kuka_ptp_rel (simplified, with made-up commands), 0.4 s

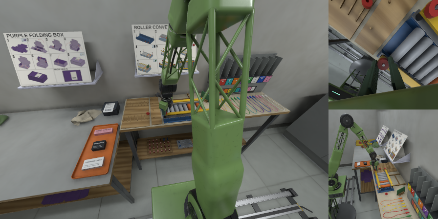R joints -9 20 134 5 20 130, 595 92 75, 9 4 -100, 81 -58 5, 25. Torso joints 553. Base. Camera 23 182 627, 74 -11 -66, -15 -99 0

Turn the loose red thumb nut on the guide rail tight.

PTP_REL {A1 0.15, A2 -0.07, A3 0.22, A4 0.99, A5 -0.63, A6 18.54}
GRIP(15.7)
